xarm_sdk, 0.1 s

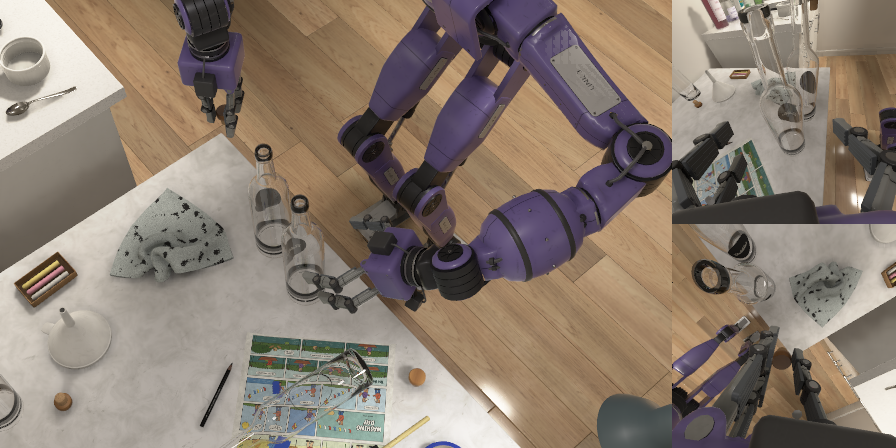R 536 13 288, 0 1 -100, 67 -74 0, 27. L 531 306 185, 33 -80 -50, -92 -38 0, 128. Camera 999 894 1526, -33 -40 -86, -77 64 -1
right.set_servo_cartesian([536.4, 13.4, 288.2, -179.7, -0.2, 42.1])
right.set_gripper_position(178)
left.set_servo_cartesian([530.8, 306.1, 184.7, 179.6, -60.0, -67.3])
left.set_gripper_position(850)

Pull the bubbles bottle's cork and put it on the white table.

right.set_servo_cartesian([534.0, -6.9, 240.0, -179.8, 0.0, 42.1])
right.set_gripper_position(3)
left.set_servo_cartesian([517.7, 339.0, 205.3, 179.1, -60.1, -67.1])
